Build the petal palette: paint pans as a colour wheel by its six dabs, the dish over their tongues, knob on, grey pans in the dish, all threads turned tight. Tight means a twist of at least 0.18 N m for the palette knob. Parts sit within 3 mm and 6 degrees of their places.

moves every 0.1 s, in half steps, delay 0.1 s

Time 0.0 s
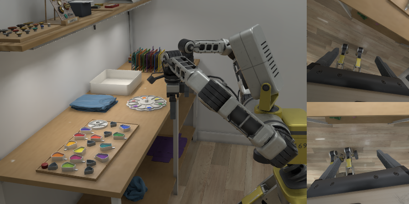C521 R535652663500600500505500600110e599610694 L516648592500600500505500600110e545606527

hold
R500496500 L500496500
R500486500e500486500 L500486500e500486500
R500472500e500472500 L500472500e500470500
R500462500e500460500 L500462500e500460500
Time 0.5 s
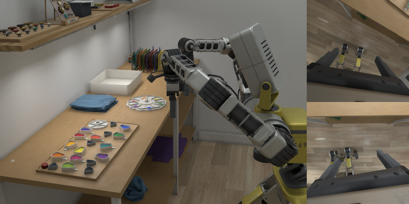C521 R535649663500600500505500600110e599607694 L515644592500600500505500600110e545603527

R500452500e500456498 L500452500e500458502
R500448500e500454498 L500448500e502456502
R500452500e500456498 L500452500e502456502
R500458500e500458500 L500458500e500458500
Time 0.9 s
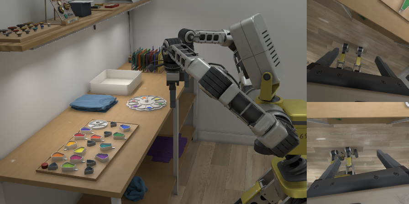C521 R535638663500600500505500600110e599597694 L516634592500600500505500600110e545594528

R500460500e500460500 L500460500e500460500
R500462500e500460500 L500460500e500460500
R500462500e500460500 L500462500e500460500
R500462500e500460502 L500462500e500460500
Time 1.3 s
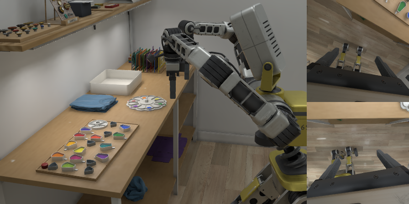C521 R535629663500600500505500600110e599588694 L516625592500600500505500600110e545585528

R500462500e500460502 L500462500e498460500
R500458500e500458500 L500458500e500458500
R500458500e500458500 L500458500e500458500
R500464500e500460502 L500464500e498460498
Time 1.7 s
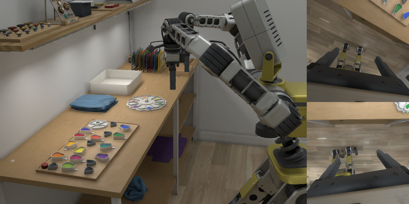C521 R535620663500600500505500600110e599579694 L516616592500600500505500600110e545576528

R500474500e500466504 L500474500e496464496
R500488500e500482504 L500486500e498480498
hold
hold
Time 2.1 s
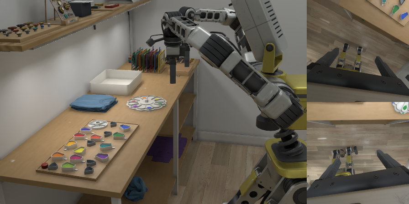C521 R535617663500600500505500600110e599574694 L516612592500600500505500600110e545571527

hold
hold
L500500500
B500500497
B500500490
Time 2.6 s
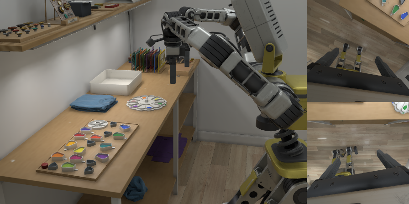C521 R535617664500600500505500600110e599574694 L516612592500600500505500600110e545571527

B500500481
B500500472
L500500502 B500500463
R502500502 B500500455
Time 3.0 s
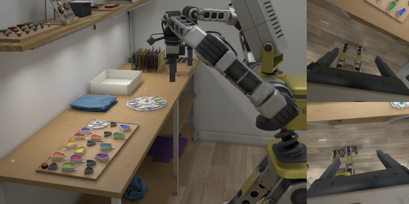C521 R542617670500600500513500599110e608574695 L517612600500600500513500599110e541571533

L502500502 B500500448
B500500441
B500500435
B500500431
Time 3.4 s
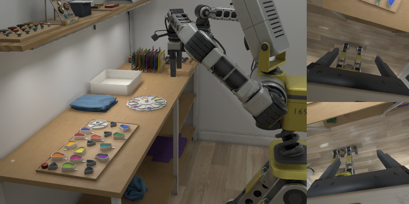C521 R559617682500600500531500595110e629575695 L522612617500600500531500595110e534571548

B500500427
B500500423
B500500420
R502498500 B500500419
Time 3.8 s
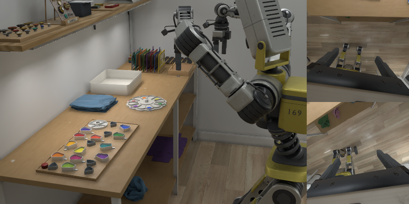C521 R581617691500600500549500587110e649575691 L532612636500600500549500587110e529571562

B500500419
B500500420
B500500422
B500500425
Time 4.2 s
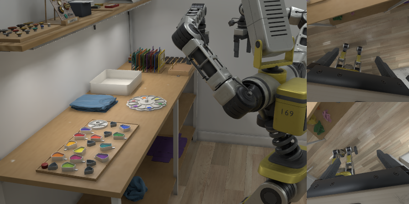C521 R613617696500600500571500570110e681575676 L550612657500600500571500570110e528571589

B500500429
B500500434
R498500500 B500500440
B500500447
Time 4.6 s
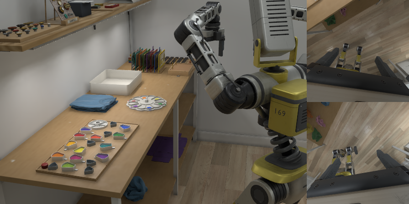C521 R634617695500600500583500556110e696575664 L565612667500600500583500556110e531571603

B500500454
B500500461
B500500469
B500500478
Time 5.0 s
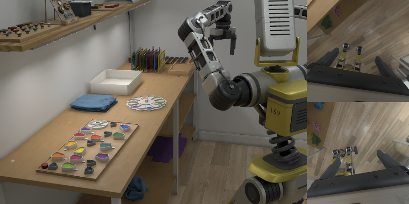C521 R651617691500600500590500544110e708575650 L578612674500600500590500544110e536571617

R498500500 L498500500 B500500488
R496500502 B501500496
L498500500 B507500500
B517500502
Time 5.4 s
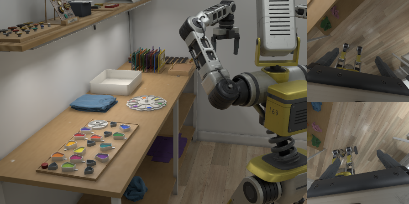C521 R652616691500600500591500542110e709574649 L580612675500600500591500542110e536571620

B527500503
R500502504 B537500503
B546500503
B553500504
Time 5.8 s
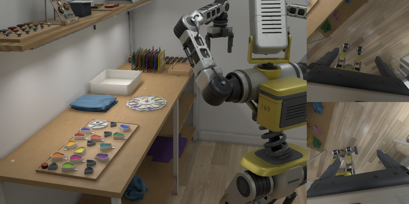C521 R645616705500600500591500542110e702574663 L573612689500600500591500542110e529571633

B559500505
B563501505
B566501505
B566500506
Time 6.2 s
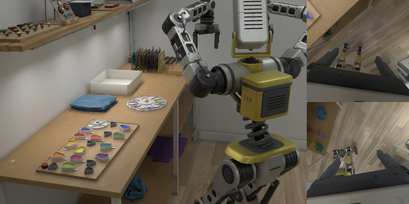C521 R631617731500600500590500544110e689574689 L559612713500600500590500544110e517571656

B566500506
B563500505
B559500505
B554500505
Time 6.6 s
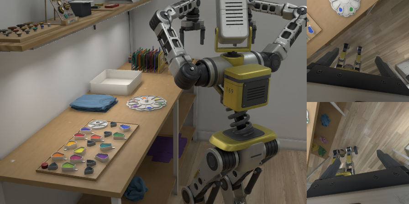C521 R617617757500600500589500545110e676574716 L545612738500600500589500545110e504571680

B547501504
B539501503
B530500502
B520500502
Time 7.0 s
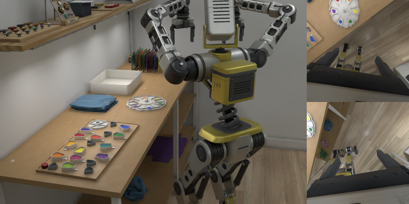C521 R607617773500600500589500546110e666574733 L536612753500600500589500546110e495571695

L502498498 B509500501
hold
hold
hold
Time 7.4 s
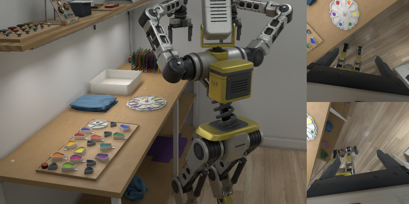C521 R606617774500600500589500546110e665574735 L535612755500600500589500546110e494571697

hold
hold
hold
L485512485500496500500
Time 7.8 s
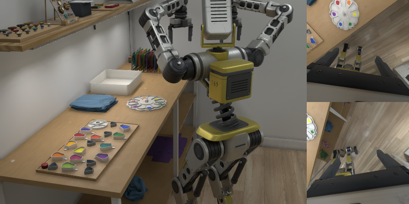C521 R606617775500600500589500546110e665574735 L535612755500600500589500546110e494571697

L468526468500490500460
L450540448500482500460
L436552435500476500470e422504440
L427558427500470500500e419508428
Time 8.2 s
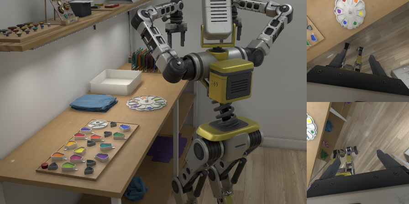C521 R606617775500600500589500546110e665574735 L527619746500600500584500555065e485571691

L423560420500468500500e421516420
L423564420498466500500e428522417
L423564420498464500500
L423562420500462500500
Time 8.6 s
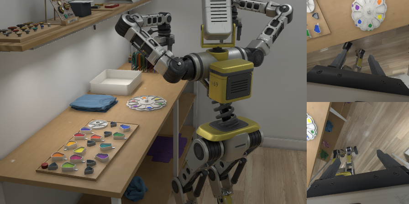C521 R606617775500600500589500546110e665574735 L508634727500600500564500577065e464576669

L421564420500460500500
L421564420498458500500e451552404
L421562420498458502500e459560399
L423562420498458502500e463580397
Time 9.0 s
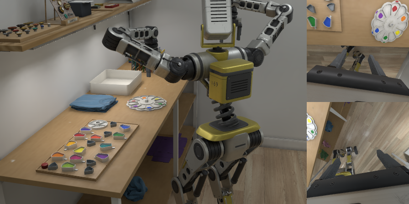C521 R606617775500600500589500546110e665574735 L491648709500600500537499593065e453589648

L424562418498458500500e472602392
L424560414500456500500e488622387
L424558412500456502500
L426554409498456502500
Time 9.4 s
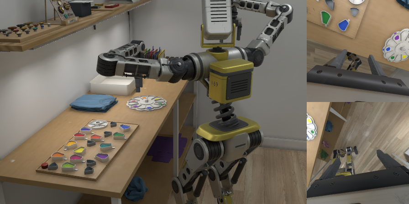C521 R606617775500600500589500546110e665574735 L475662691501600501505499600065e450614622

L431548403498456502500e554612388
L433544399498456502500e574586387
L435540393498456502500e588550392
L440534389498456500500e593512400
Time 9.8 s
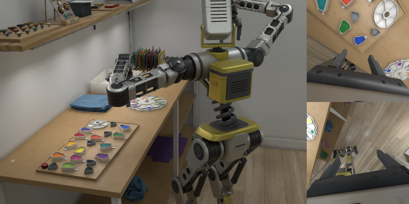C521 R606616775500600500589500546110e665574735 L461672669501600501472499596065e466633598

L442528384498458500500e597488411
L446520380498460502500e598484425
L453514378498460502500e590478442
L459508377498462502500e585480454
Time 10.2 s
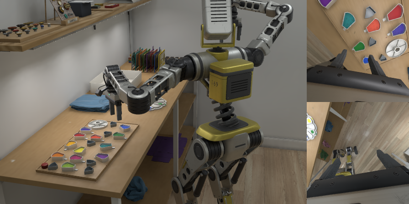C521 R606617775500600500589500546110e665574735 L450677643501600501444500583065e487631582

L465504375498464502500e581494466
L469504375498466500500e570502475
L471510380500468500500e553502486
L475526394500472500500e545508489
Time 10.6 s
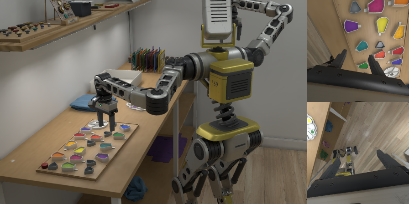C521 R606617775500600500589500546110e665574735 L443678616500600501424500565065e503630576

L480542416498478502500
L487548451498486500500
L495542482500492500500
L498524498
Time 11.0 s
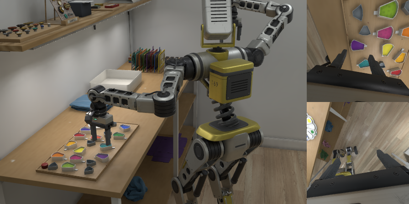C521 R606617775500600500589500546110e665574735 L440688604500600500417500555065e507632575

L500508502
L500502502
hold
hold
hold
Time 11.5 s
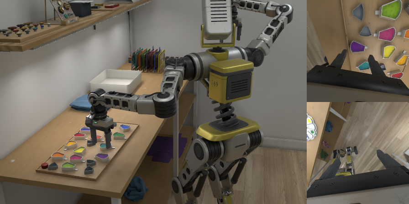C521 R606617775500600500589500546110e665574735 L440689604500600500417500555065e507633575

hold
L498514494500496500500
L497530490500492500500
L499546492500490500500e498496500
L500554498500490500500e488478499
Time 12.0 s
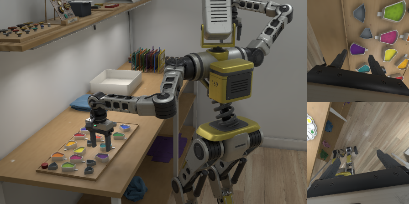C521 R606617775500600500589500546110e665574735 L440695602500600500414500551065e507633576

L500548498498492500500e486474499
L500534500e488476499
L500518500e492480499
L500506500500500500486e494482500
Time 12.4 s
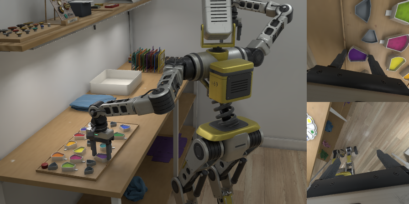C521 R606617775500600500589500546110e665574735 L440703602500600500412500548065e504628575

Le496488500
L500500500
hold
L500496500
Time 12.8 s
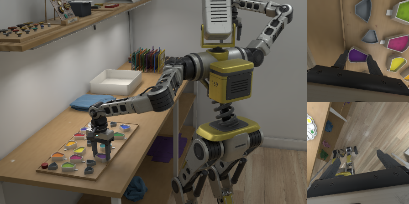C521 R606617775500600500589500546110e665574735 L440703602500600499412500548055e503626575

L500480500500500500495e500474498
L502460504500502500500e498456498
Re500498500 L506446525500510500500e500462500
L509444549502518500500
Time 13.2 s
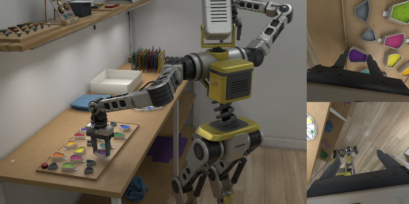C521 R606617775500600500589500546110e665574735 L440697603500600499413500549055e503621575

L514460581500526500500
L520480608500534500500
L524494620500538500500
L523500622500540498500e430506525
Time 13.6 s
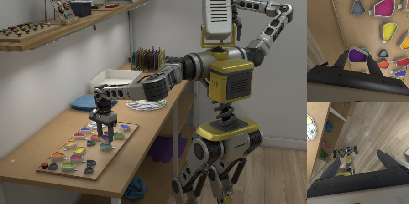C521 R606617775500600500589500546110e665574735 L444689626499600499428500570055e495617578

L523500622500542498500e419514536
L523500622502544500500e417512544
L523500622502546500500e410512558
L523498622500548500500e405510573
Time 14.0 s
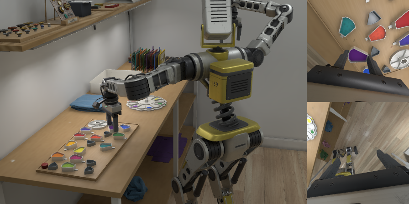C521 R606617775500600500589500546110e665574735 L449689649500600500451500587055e481619584

L521500622500548500500e406508587
L521500622502550500500e413508598
L523500622502550500500
L523500622502550500500
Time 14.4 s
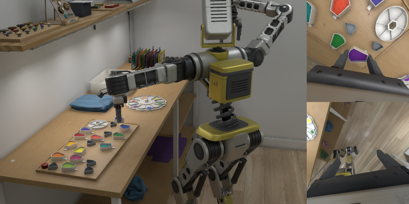C521 R606617775500600500589500546110e665574735 L454689680500600500492500600055e457621609

L523500622500548500500
L523500622500548500500
L523500624502548500500
L523498624502546500500e483500627
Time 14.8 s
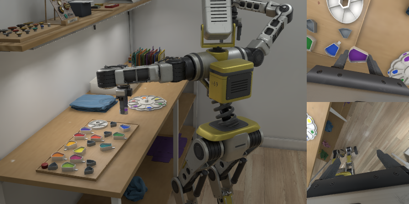C521 R606617775500600500589500546110e665574735 L459690707500600500528500596055e447623637

L523498622500544500500e495496626
L523498622500544500500
L525500622502542500500
L524502620502538500500
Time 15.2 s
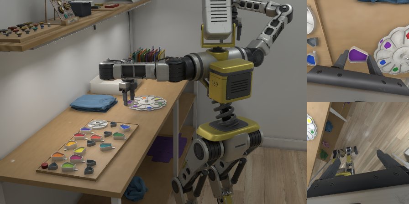C521 R606617775500600500589500546110e665574735 L464689734500600499558501582055e448623664

L520504612502532500500
L519508596502526500500
L513516565502518500500
L505520536500510500500
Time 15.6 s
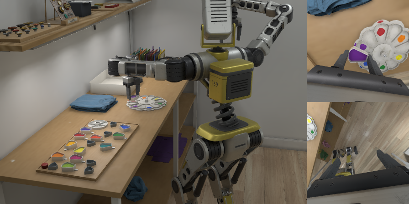C521 R606617775500600500589500546110e665574735 L468691754500600500573500568055e455625684

L501516514500504500500
L500508504
hold
hold
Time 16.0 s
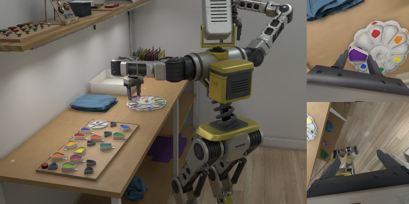C521 R606617775500600500589500546110e665574735 L468693756500600500574500567055e457627686

hold
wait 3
L506508500502502502500e500496500
L512516503504504502500
L510518503504504502500
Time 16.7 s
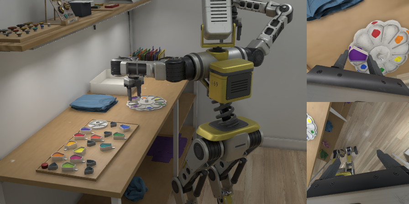C521 R606617775500600500589500546110e665574735 L469695756499600501575500566055e457626686

L502520500
L500522500
L500524500
L500522500
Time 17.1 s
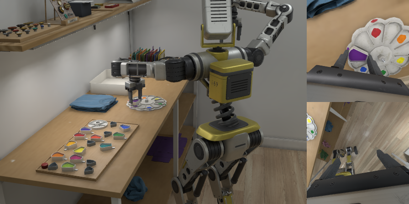C521 R606617775500600500589500546110e665574735 L470700756499600502576500565055e457629686

L500518500
L500512500
L498512500
L496508500
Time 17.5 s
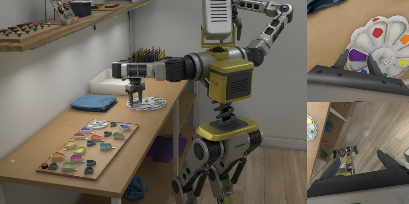C521 R606617775500600500589500546110e665574735 L470703756499600502576500565055e457630686

L498506500
hold
hold
L498484500
L498462500
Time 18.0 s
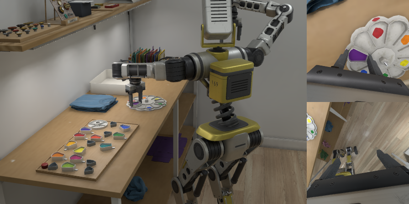C521 R606617775500600500589500546110e665574735 L470702756499600502576500565055e457630687

L498452500
L500458500
L502476500
hold
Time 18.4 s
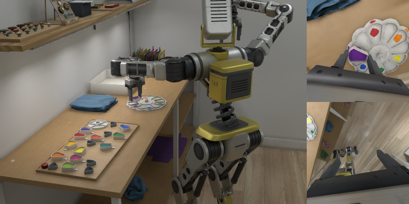C521 R606617775500600500589500546110e665574735 L470694756498600502576500565055e456626686

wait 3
L500500500
hold
hold
L500516500e502498504
L498530500
L498532500502498502500
